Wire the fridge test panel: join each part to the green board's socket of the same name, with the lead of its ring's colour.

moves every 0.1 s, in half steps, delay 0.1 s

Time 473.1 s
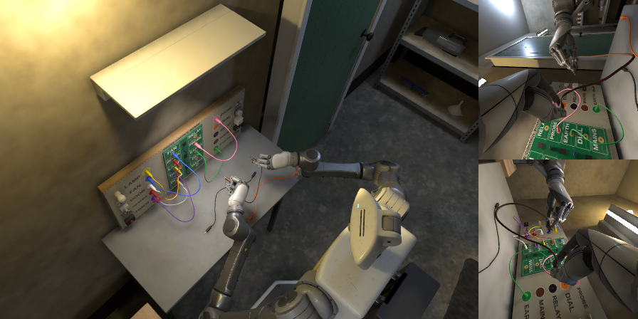C556 R540827464421544543438448441000t517539634i520560636m507549567r489547560e679822448 L511824433452541577440548437000t517461636i517438636m507451567r489453560e502842299

R500496500506496501500t507519493 L499504495501498498500
Rt507519493
R501498498t507519493
Rt507519493
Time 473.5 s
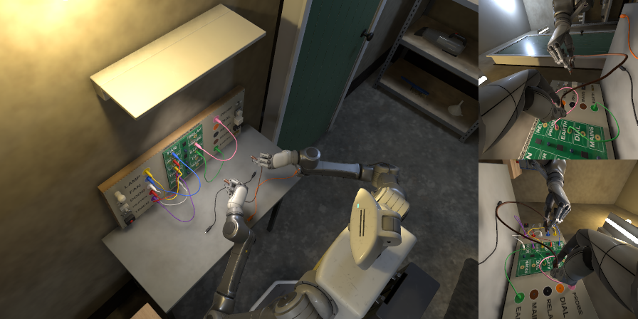C556 R539826464419541543441450436000t517539634i520560636m507549567r489547560e678824446 L510826433451541577441550436000t517461636i517438636m507451567r489453560e505844298

Rt508519493
Rt508519493
Rt508519493
Rt508519493
R496508500506500494500t508519493 L497518501494502506500
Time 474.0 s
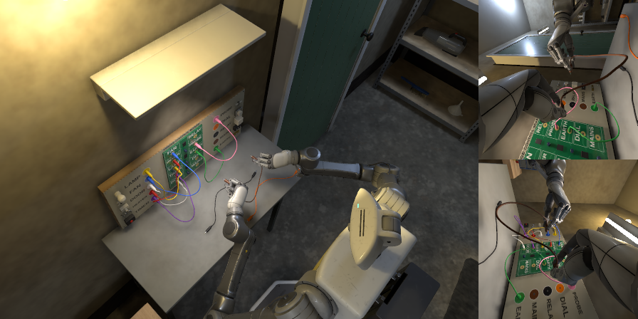C556 R540826464419541543441450437000t517539634i520560636m507549567r489547560e679824446 L510826433451541577441550436000t517461636i517438636m507451567r489453560e505844298

R491526504516502484500t509519493 L493548503484504516500
R486538508525502478500t509519493 L489566507476506521500
R485542510526502476500t509519493 L489572507475508522500t502486496i502514496
R485540510525502478500t509519493 L487572506475508522500t502484495i502516495
